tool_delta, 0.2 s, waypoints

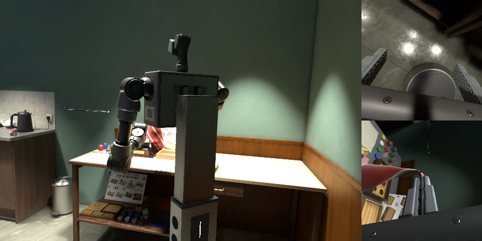R -166 71 1846, -68 19 70, -14 -98 14, 2. L -245 422 1586, -4 91 41, 99 0 11, 104. Base. Camera 1423, 0 12 99, 100 -3 0

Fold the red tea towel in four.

R500500499500500500501 L500501500500500500500 B482499572
